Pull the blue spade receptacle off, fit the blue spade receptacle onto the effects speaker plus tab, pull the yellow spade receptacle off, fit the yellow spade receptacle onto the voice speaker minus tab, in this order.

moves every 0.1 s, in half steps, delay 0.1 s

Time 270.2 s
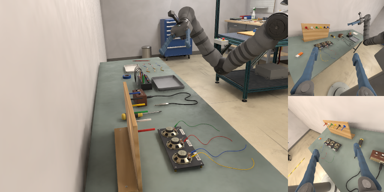C522 R532551517464550421421528554124e605586561 L621554386430529565565489575124e723597345

hold
R498502483503502497500
R496506456508506492500
R493510429513510487500
R493514414516512483500
R491516402518514482500
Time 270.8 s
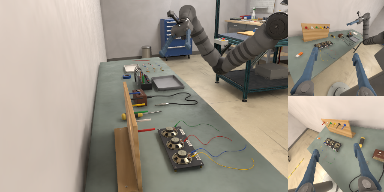C522 R531553506464558427426530560124e601584560 L621554386430529565565489575124e723597345

R492518390519514480500e443472481
R496522380521516478500e435462479
R497524378521518478500e435446487
R500528379521520478500e433436487
R505532378519520480500e431426487
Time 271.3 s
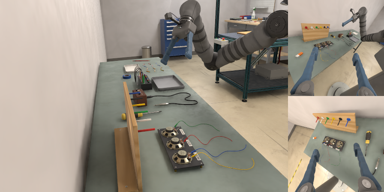C522 R530558480467575443440530574124e587574557 L621554386430529565565489575124e723597345

R508538381517522481500e432416485
R513542386516522483500e433422471
R516548391516524485500
R518554391513524487500e432468421
R520560392513524489460e436474410
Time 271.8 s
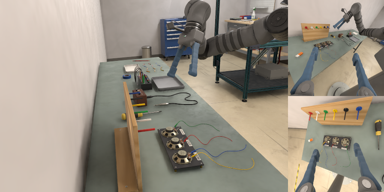C522 R533568454469587461459525588124e570558547 L621554386430529565565489575124e723597345

R524566395515526489460e441474405
R525570397514526493460e447476398
R527574399515528495460e452476393
R527578406516528500460e459476390
R529582408516530504460e462464385
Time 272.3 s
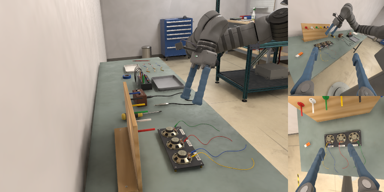C522 R539586430467592481482514597075e558552524 L621554386430529565565489575124e723597345

R529584416516530510460e467446384
R527586424514532518460e472430377
R520584439515532524466e481424373
R512578454514530528500e492428371
R500566471511524525500e501444396
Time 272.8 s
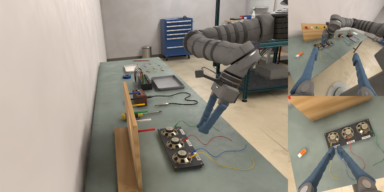C522 R544605415450587502506501600008e553538495 L621554386430529565565489575124e723597345

R488554489505514515500e503466439
R484540500e502484480
R485524503e500492498
R492512500e500492500
Re500488498
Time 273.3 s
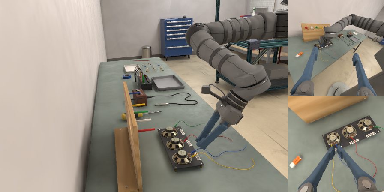C522 R541612414446584505510500600008e553533487 L621554386430529565565489575124e723597345

hold
R500502500
hold
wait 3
R499506504e500496502
R496514507500498500500e499494504
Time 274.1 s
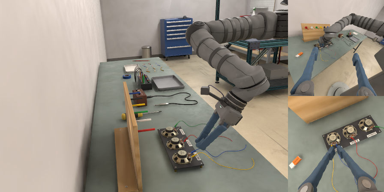C522 R541612414447584505510500600008e553532487 L621554386430529565565489575124e723597345

R492520508e500494502
R488522506e500498500
R487522503e500500498
R485522501e501500496
R487520501e501498496
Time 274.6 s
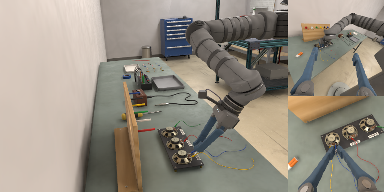C522 R539617415446584505509500600008e553531487 L621554386430529565565489575124e723597345

R487518501e501496496
R492514500e501494494
R494510501e501492494
R496506499e502490492
Re502488492
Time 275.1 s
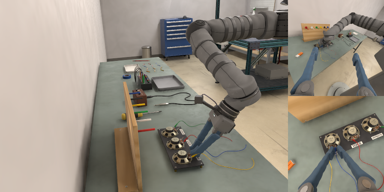C522 R537620415446584505509500600007e553530486 L621554386430529565565489575124e723597345

hold
hold
hold
R500500500500500500493
hold
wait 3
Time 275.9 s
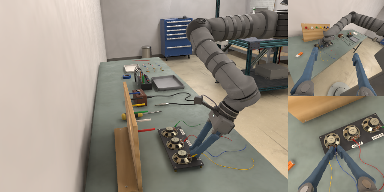C522 R536620415446584505509500600007e554529485 L621554386430529565565489575124e723597345

hold
hold
R500500500
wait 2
R502498498
R504496499
R509492498
R513490499
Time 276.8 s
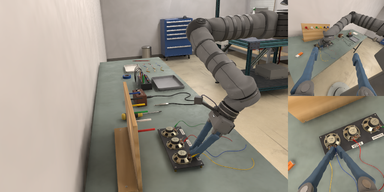C522 R536620415446584505509500600004e554529485 L621554386430529565565489575124e723597345

R517488498
R517488498
R513490497
R506496499
hold
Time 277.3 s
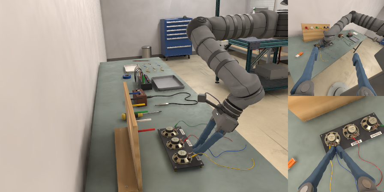C522 R539618415446584505509500600004e554527484 L621554386430529565565489575124e724597345

hold
hold
R504490499
R510476500500498500500
R518458504500490498500
R519446517501482496500
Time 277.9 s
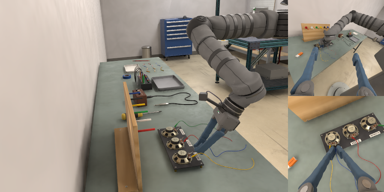C522 R541615415447584504507500600004e554525485 L621554386430529565565489575124e723597345

R513446544503476495500
R504458575503474495500
R494474599503474495500
R488486608501474494500
R484494609503474495500
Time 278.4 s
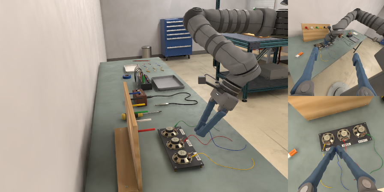C522 R542606431450586494487499599004e553519510 L621554386430529565565489575124e724597345

R482500609504474493500e530502650
R478508608503474495500e541508647
R475518601501474494500e548518640
R475534583501476494500
R475546556503478495500
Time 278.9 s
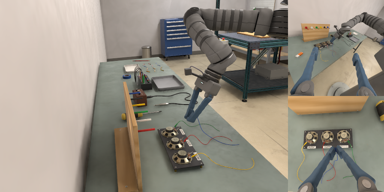C522 R537609454456589486467498594004e562522542 L621554386430529565565489575124e724597345

R479550528503484497500
R484542509
R488530499
R491516496
hold
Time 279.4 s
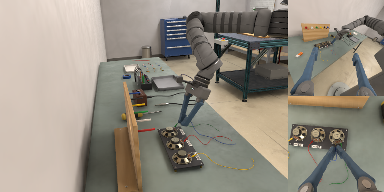C522 R533617458459590484460498592004e563525544 L621554386430529565565489575124e723597345

R497502497
hold
hold
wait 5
R498504500
R496508499
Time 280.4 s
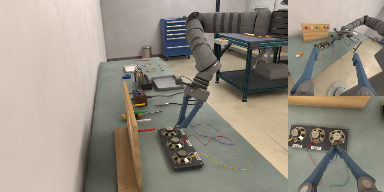C522 R533617457459590484460498592004e563525544 L621554386430529565565489575124e723597345

R494508499
R494506499
R494504499
R495504497
R495506497
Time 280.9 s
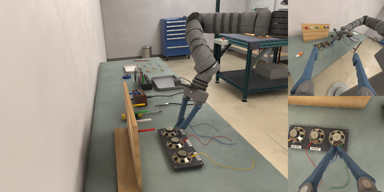C522 R531619457459590484460498592004e562526543 L621554386430529565565489575124e723597345

hold
R496506499
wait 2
R494508499
R491512496
R489514495
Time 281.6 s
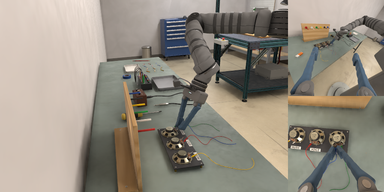C522 R530620456458590484460498592004e562526542 L621554386430529565565489575124e723597345

R489516495
R489514495
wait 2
R496506499
R498504500
R500500500
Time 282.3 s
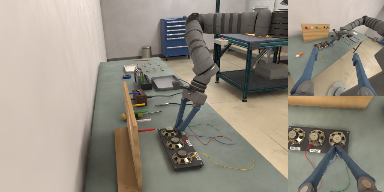C522 R530620456458590484460498592004e562526542 L621554386430529565565489575124e724597345

R502498500
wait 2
R502498500498500500510
R502498500500500500503
hold
R502498500500500500500
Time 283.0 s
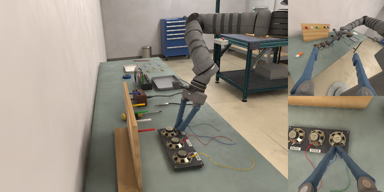C522 R530620456459590484460498592004e562526542 L621554386430529565565489575124e723597345

hold
hold
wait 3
R504494501
R508486502
R514472503e506486510
